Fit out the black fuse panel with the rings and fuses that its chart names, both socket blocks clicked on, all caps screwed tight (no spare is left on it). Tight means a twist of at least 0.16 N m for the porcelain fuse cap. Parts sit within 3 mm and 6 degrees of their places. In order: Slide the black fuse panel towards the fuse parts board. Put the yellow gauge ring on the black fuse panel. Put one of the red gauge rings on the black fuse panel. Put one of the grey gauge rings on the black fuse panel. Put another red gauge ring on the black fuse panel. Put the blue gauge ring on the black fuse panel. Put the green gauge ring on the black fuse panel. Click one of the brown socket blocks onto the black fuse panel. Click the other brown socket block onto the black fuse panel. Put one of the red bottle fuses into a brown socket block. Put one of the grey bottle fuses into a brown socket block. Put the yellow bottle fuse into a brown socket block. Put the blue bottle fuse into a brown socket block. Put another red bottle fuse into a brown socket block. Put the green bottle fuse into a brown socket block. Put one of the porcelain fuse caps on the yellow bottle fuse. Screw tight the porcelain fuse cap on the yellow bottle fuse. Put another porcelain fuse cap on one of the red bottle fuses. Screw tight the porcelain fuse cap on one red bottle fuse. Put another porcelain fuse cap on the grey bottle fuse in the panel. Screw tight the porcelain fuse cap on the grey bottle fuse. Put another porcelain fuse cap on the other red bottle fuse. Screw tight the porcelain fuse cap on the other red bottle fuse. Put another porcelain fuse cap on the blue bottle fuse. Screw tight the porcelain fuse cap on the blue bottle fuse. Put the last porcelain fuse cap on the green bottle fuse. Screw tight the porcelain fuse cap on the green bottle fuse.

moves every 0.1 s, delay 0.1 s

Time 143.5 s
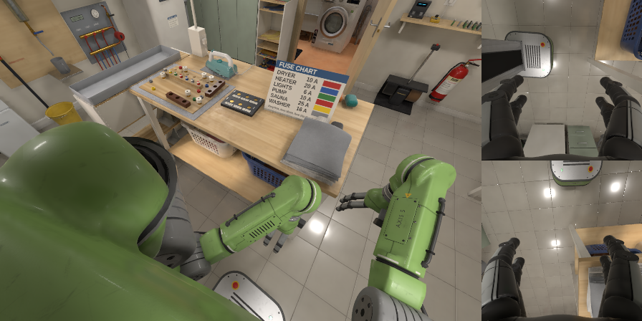C553 R601648307500600500419500559126t518426647i518574647m482574647r482426647e568605241 L535661301500600500557500582120t519568647i518432647m482432647r482568646e472624268 E537553

B499573447
B499574447
B499573447
B499572447
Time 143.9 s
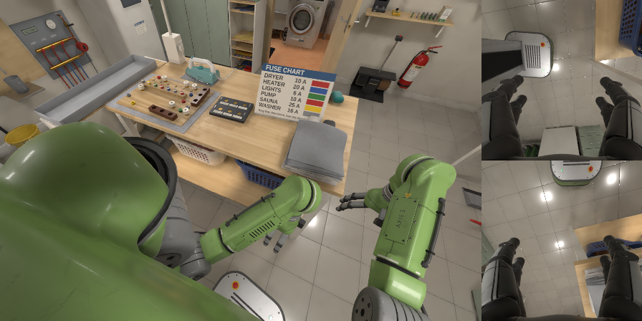C553 R601648307500600500419500559126t518426647i518574647m482574647r482426647e568605241 L535661301500600500557500582120t519568647i518432647m482432647r482568646e472624268 E537553

B500571448
B499570450
B499569450
B499566451
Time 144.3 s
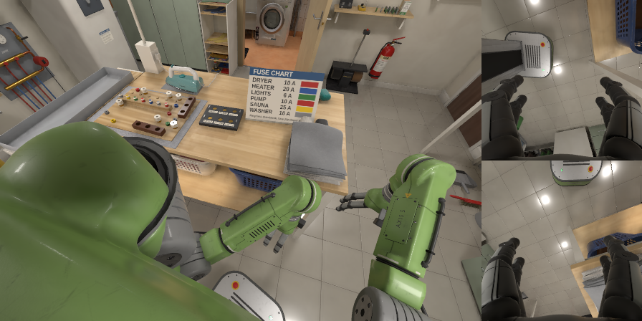C553 R601648307500600500419500559126t518426647i518574647m482574647r482426647e568605241 L535661301500600500557500582120t519568647i518432647m482432647r482568646e472624268 E537553

B499565453
B499563455
B499561456
B499558457
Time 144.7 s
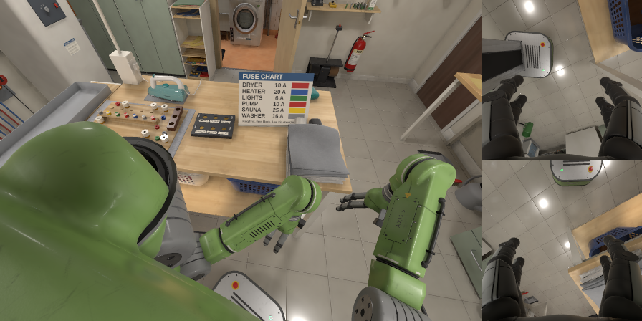C553 R601648307500600500419500559126t518426647i518574647m482574647r482426647e568605241 L535661301500600500557500582120t519568647i518432647m482432647r482568646e472624268 E537553

B499556459
B499554461
B498551463
B498548465
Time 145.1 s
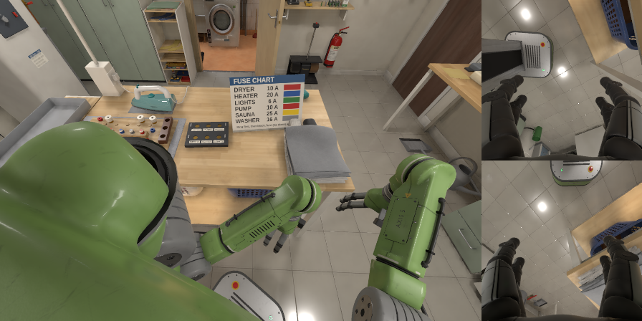C553 R601648307500600500419500559126t518426647i518574647m482574647r482426647e568605241 L535661301500600500557500582120t519568647i518432647m482432647r482568646e471624268 E537553

B499545467
B499541470
B499538473
B498535475
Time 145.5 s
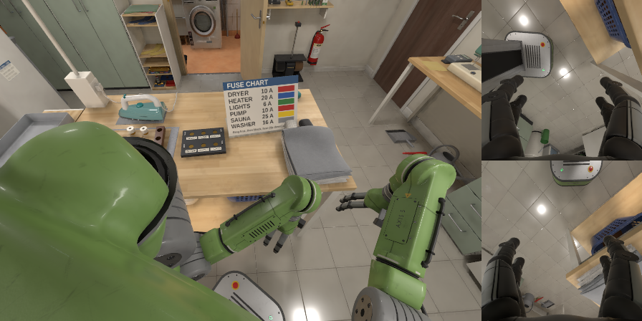C553 R601648307500600500419500559126t518426647i518574647m482574647r482426647e567605241 L535661301500600500557500582120t519568647i518432647m482432647r482568646e471624269 E537553

B499531477
B499527480
B499524483
B499521485
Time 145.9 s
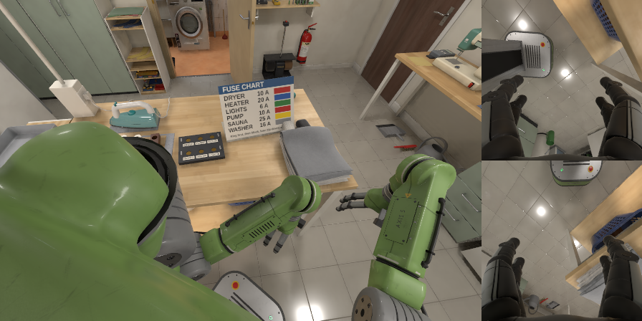C553 R601648307500600500419500559126t518426647i518574647m482574647r482426647e567605241 L535661301500600500557500582120t519568647i518432647m482432647r482568646e471624269 E537553

B499517487
B499512491
B499508494
B500505497
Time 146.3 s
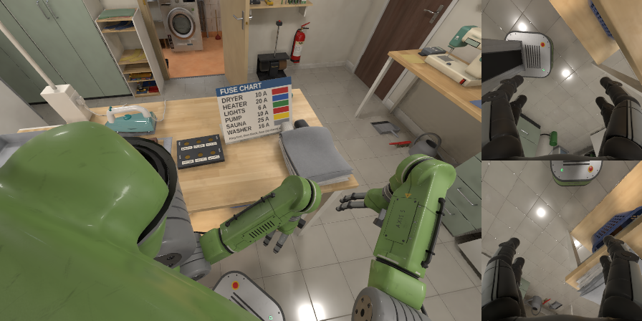C553 R601648307500600500419500559126t518426647i518574647m482574647r482426647e566605241 L535661301500600500557500582120t519568647i518432647m482432647r482568646e470624269 E537553

hold
hold
hold
hold
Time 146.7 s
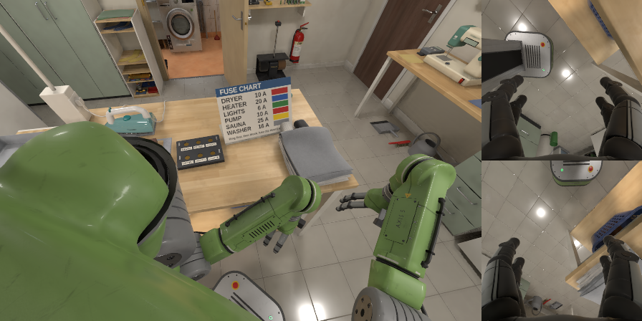C553 R601649307500600500419500559126t518426647i518574647m482574647r482426647e565605241 L535661301500600500557500582120t519568647i518432647m482432647r482568646e469624270 E537553

hold
hold
L495500511500496499500t500495500i500506500m500505500r500494500
L489501524499491499500t500489500i500511500m500511500r500488500
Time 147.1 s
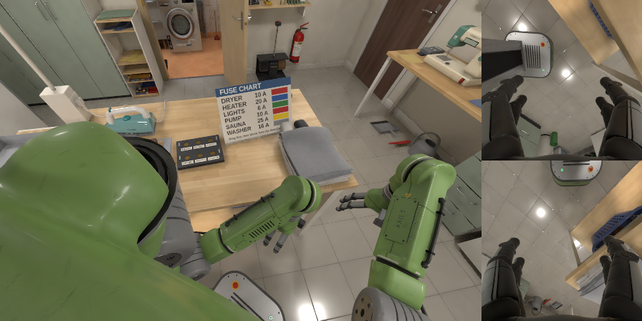C553 R601648307500600500419500559126t518426647i518574647m482574647r482426647e565605241 L535661301500600500557500582120t519568647i518432647m482432647r482568647e469624270 E537553

L483501538499485498500t500489500i500511500m500511500r500489500
L478502547499481497500i500505500m500504500r500495500
L475502551499479497500t500499500
L473501552499478497500t500498501i500514501m500513501r500486501
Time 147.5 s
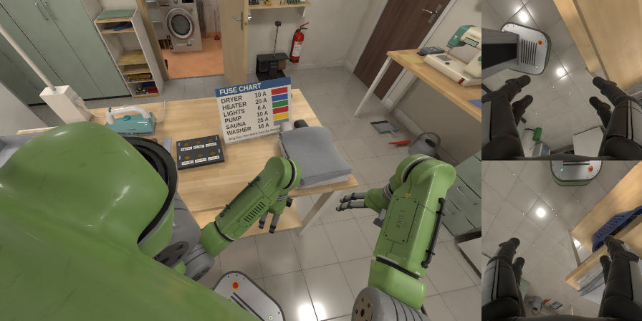C553 R601649307500600500419500559126t518426647i518574647m482574647r482426647e565605241 L528662318504600498537500593097t519556647i518443647m482442647r482557647e470625271 E537553

L470502551500477497500t500504500i500502500m500502500r500498500
L467502549501476497500t500499499m500500499
L463502545501475497500m500496499
L460501543501474496500
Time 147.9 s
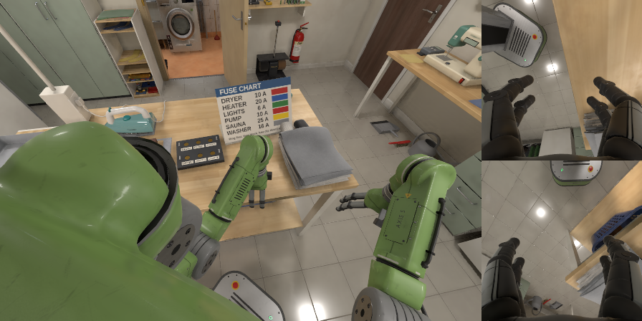C553 R601648307500600500419500559126t518426647i518574647m482574647r482426647e565605241 L515663338509600499505501600094t519557647i518447647m482446647r482553647e473627275 E537553

L458502541501474496500
L457502541502474497500r500501500
L457502541502474497500
L459501541503474497500
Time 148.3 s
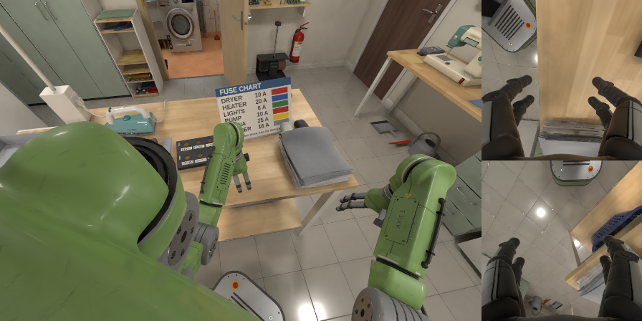C553 R601648307500600500419500559126t518426647i518574647m482574647r482426647e565605241 L498664355515599504469501595094t519555646i518446647m482445647r482554647e473630282 E537553

L460501542503473497500
L460502542503473497500
L459502542504473497500
L459502541504473498500
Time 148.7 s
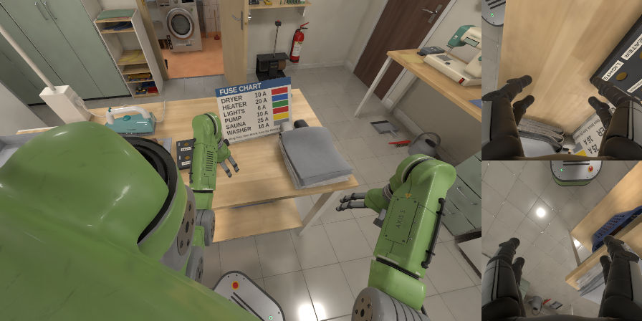C553 R601648307500600500419500559126t518426647i518574647m482574647r482426647e565605241 L482665373517598513436501577094t519555646i518445647m482445647r482555647e470632292 E537553

L460501541504474498500
L461501541504474498500
L462501542505474498500
L464502544505474499500
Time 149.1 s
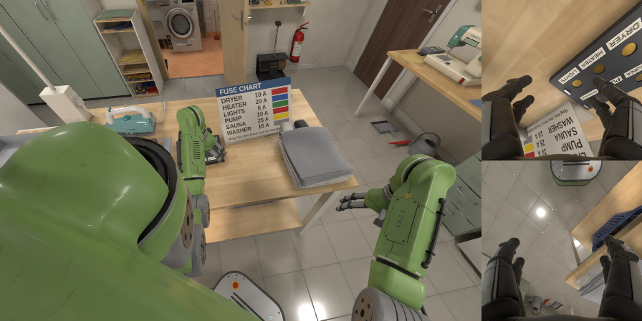C553 R601648307500600500419500559126t518426647i518574647m482574647r482426647e565605241 L465666390514596523413501549094t519555646i518445647m482445647r482555647e466632302 E537553

L467502546505474500500
L470502548505475500500
L472503549505476500500
L475504550506476500500
